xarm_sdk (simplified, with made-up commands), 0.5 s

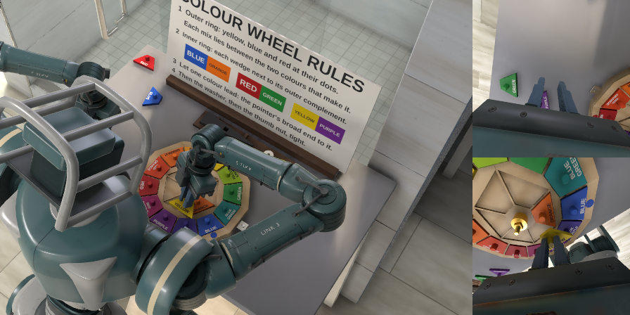R 285 -45 77, -30 11 -95, -47 -88 4, 12. L 335 268 59, 0 1 -100, 17 -99 -1, 27. Base. Camera -296 -528 1401, 47 28 -83, 56 -83 4
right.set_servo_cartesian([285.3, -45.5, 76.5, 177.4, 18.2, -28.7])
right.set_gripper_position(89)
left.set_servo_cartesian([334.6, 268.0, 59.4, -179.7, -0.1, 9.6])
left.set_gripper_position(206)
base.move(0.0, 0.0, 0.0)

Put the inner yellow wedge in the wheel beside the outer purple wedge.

right.set_servo_cartesian([291.1, -17.9, 53.7, 177.5, 18.4, -28.4])
right.set_gripper_position(58)
left.set_servo_cartesian([334.5, 267.8, 60.0, -179.7, -0.1, 9.6])
base.move(-0.1, 0.0, 0.0)
